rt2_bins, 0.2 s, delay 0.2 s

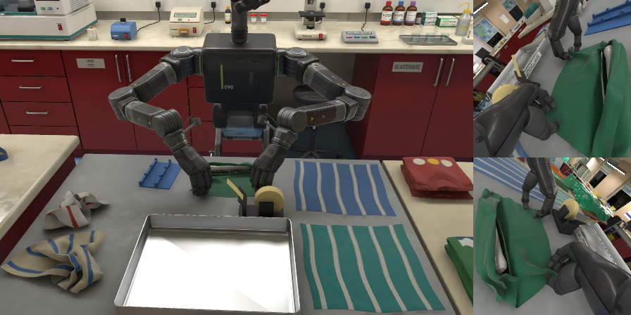R 621 -97 813, 3 3 -100, 61 79 4, 12, tips 15 37 122, 21 63 125, 4 66 125, -12 63 121, -28 65 109. L 602 95 814, 3 -2 -100, -76 64 -4, 24, tips 16 -30 123, 21 -68 125, 4 -69 125, -13 -66 122, -27 -68 109. Base. Camera 1634 67 1520, -86 -4 -51, -5 100 0

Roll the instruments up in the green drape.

0 128 128 129 128 128 128 168 128 124 128 128 129 128 128 128 128 128 128 128 128 128 128 128 128 128 128 128 128 226 127 131 130 128 128 128 128 128 128 128 129 128 128 129 128 128 128 128
